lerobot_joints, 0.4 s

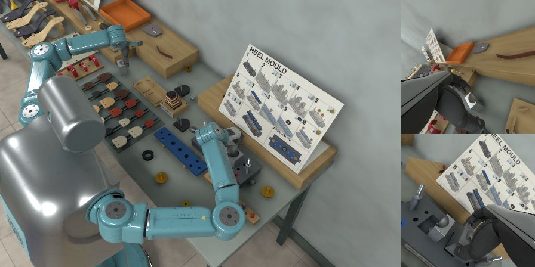R joints 95 44 -75 109 49 -81 64, 611 -181 96, 8 0 -100, 100 -1 8, 44, tips 15 16 124, 24 75 125, 6 75 125. L joints 112 62 -90 90 56 -96 87, 595 478 127, 0 0 -100, -45 -89 0, 72, tips 15 -3 125, 24 -90 126, 6 -90 126. Torso joints 173. Base. Camera 2 -719 1176, 41 48 -78, 75 -66 -1
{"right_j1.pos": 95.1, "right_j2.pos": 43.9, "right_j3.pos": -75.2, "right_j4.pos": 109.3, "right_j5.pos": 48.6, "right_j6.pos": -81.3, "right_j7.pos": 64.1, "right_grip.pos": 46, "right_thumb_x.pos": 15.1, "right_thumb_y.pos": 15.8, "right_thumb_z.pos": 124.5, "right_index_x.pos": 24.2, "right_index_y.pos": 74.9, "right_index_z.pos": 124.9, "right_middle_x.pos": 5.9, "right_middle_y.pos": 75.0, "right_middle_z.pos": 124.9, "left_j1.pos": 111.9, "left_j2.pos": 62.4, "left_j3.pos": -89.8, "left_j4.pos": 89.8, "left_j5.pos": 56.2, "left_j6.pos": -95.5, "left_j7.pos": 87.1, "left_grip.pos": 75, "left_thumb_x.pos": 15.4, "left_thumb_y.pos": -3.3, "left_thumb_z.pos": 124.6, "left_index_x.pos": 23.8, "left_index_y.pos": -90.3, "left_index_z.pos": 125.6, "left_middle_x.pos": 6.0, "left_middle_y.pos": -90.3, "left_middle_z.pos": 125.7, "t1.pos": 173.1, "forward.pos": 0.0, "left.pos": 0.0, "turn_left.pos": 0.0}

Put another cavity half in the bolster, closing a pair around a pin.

{"right_j1.pos": 95.2, "right_j2.pos": 43.9, "right_j3.pos": -75.1, "right_j4.pos": 109.4, "right_j5.pos": 48.7, "right_j6.pos": -81.4, "right_j7.pos": 64.1, "right_grip.pos": 31, "right_thumb_x.pos": 17.1, "right_thumb_y.pos": 42.8, "right_thumb_z.pos": 118.4, "right_index_x.pos": 22.9, "right_index_y.pos": 61.4, "right_index_z.pos": 122.0, "right_middle_x.pos": 5.4, "right_middle_y.pos": 61.6, "right_middle_z.pos": 120.9, "left_j1.pos": 108.7, "left_j2.pos": 64.6, "left_j3.pos": -91.4, "left_j4.pos": 82.2, "left_j5.pos": 54.2, "left_j6.pos": -90.0, "left_j7.pos": 86.3, "left_grip.pos": 75, "left_thumb_x.pos": 15.5, "left_thumb_y.pos": -3.4, "left_thumb_z.pos": 124.6, "left_index_x.pos": 23.7, "left_index_y.pos": -90.9, "left_index_z.pos": 125.5, "left_middle_x.pos": 6.0, "left_middle_y.pos": -90.5, "left_middle_z.pos": 125.7, "t1.pos": 173.5, "forward.pos": 0.1, "left.pos": 0.2, "turn_left.pos": 0.0}
